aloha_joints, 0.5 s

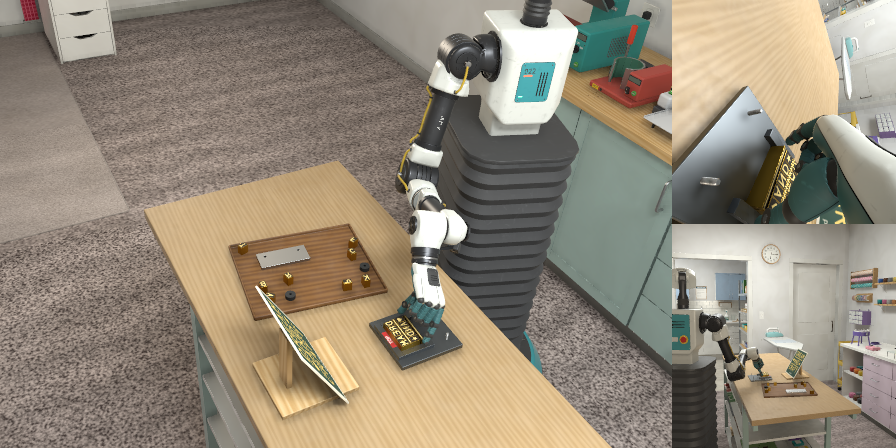R joints 8 17 99 5 -63 -24, 509 -372 49, 16 -43 -89, 95 32 1, 61, tips 15 -5 125, 15 99 125, 6 43 74, -10 40 66, -22 39 59. Torso joints 433. Base. Camera 1599 -756 1204, -78 14 -61, 14 99 4
[0.142, 0.291, 1.731, 0.090, -1.092, -0.422, 0.64, 0.015, -0.005, 0.125, 0.015, 0.099, 0.125, 0.006, 0.043, 0.074, -0.010, 0.040, 0.066, -0.022, 0.039, 0.059, 0.433, 0.000, 0.000, 0.000]

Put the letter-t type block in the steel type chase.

[0.237, 0.425, 1.690, 0.172, -1.237, -0.120, 0.31, 0.015, 0.015, 0.125, 0.015, 0.075, 0.126, 0.006, 0.043, 0.074, -0.010, 0.040, 0.065, -0.022, 0.039, 0.059, 0.433, 0.000, 0.000, 0.000]
